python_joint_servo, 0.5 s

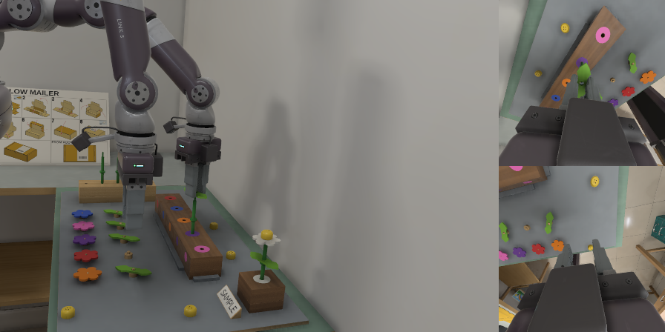R joints 9 26 30 111 -1 12 -9, 372 -241 183, 0 0 -100, 0 -100 0, 40. L joints -26 66 5 61 0 48 -38, 536 -47 166, 0 1 -100, -90 -43 0, 18. Torso joints 861. Base. Camera 268 -1025 491, 36 90 -25, 93 -35 10
right.servo_j([0.163, 0.462, 0.527, 1.937, -0.013, 0.216, -0.150])
right.gripper.move(0.040)
left.servo_j([-0.461, 1.148, 0.096, 1.064, -0.004, 0.838, -0.662])
left.gripper.move(0.018)
torso.move(0.861)
base.move(0.000, 0.000, 0.000)

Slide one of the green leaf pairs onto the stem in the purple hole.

left.servo_j([-0.461, 1.176, 0.101, 1.048, -0.004, 0.820, -0.662])
left.gripper.move(0.000)
